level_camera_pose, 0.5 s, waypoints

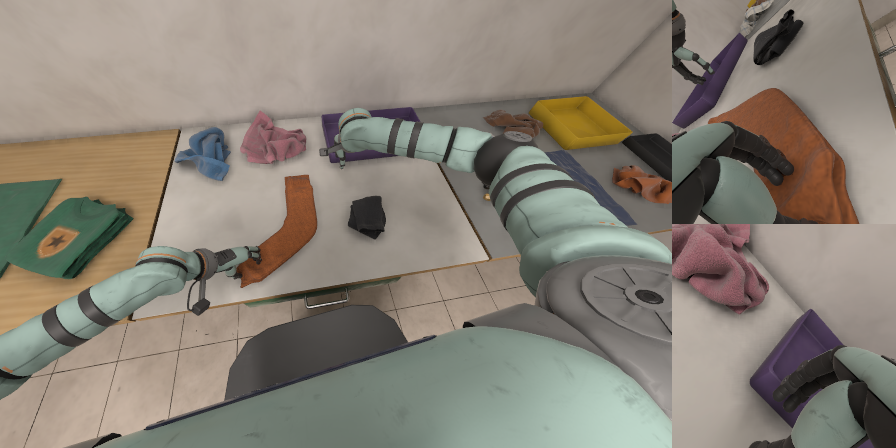R 24 501 526, 0 100 0, -17 0 99, 37, tips 12 15 104, 17 64 106, 4 64 105. L -213 558 194, 4 100 3, -69 5 -72, 42, tips 12 -13 105, 17 -67 106, 4 -67 105. Base. Head -15 55. Camera 1397, 2 86 51, 100 -2 0
R506625381500600500483500599037t500500500i500500500m500500500 L447640298504600503431505428042t500500500i500500500m500500500 B500500500 E500500

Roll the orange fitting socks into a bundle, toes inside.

R516624383500600500483500599036t500501501 L447641298504600503431505428042m500500501
